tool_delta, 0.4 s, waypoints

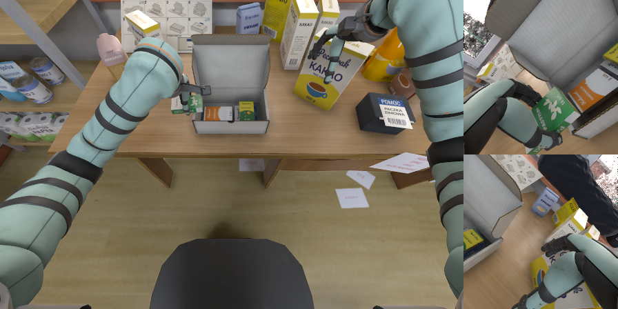R 218 276 393, -10 99 -6, -10 5 99, 81, tips 12 -12 103, 18 90 104, 4 90 105. L -126 363 357, 0 100 1, 13 1 -99, 47, tips 13 -9 105, 18 -68 105, 3 -69 105. Base. Head 0 48. Camera 1250, 0 88 47, 100 0 0

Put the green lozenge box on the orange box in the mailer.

R499500500t500500501i500500500m499500500 L579480517500500513485t500488499i500507499m500504499 B500500500
